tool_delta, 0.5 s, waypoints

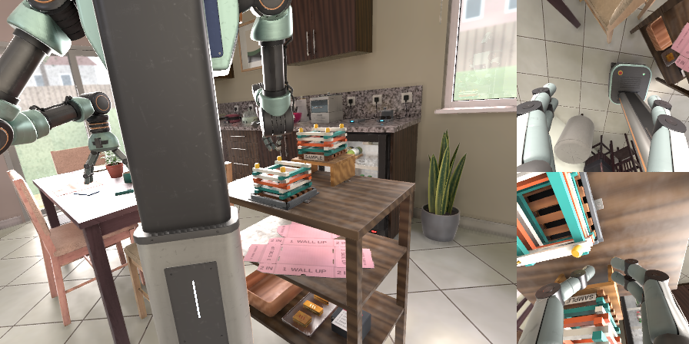R 51 208 1177, 15 99 5, -56 4 82, 23, tips 0 -20 146, 12 19 147, -12 20 146. L -506 204 888, 0 100 0, 99 0 10, 126, tips 0 75 145, 12 -74 147, -12 -74 147. Base. Camera 385, -2 26 97, 100 9 0

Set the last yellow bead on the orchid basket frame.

R441541583500511509501t500500500i500500500m500500500 L500501500500500500500 B500500500
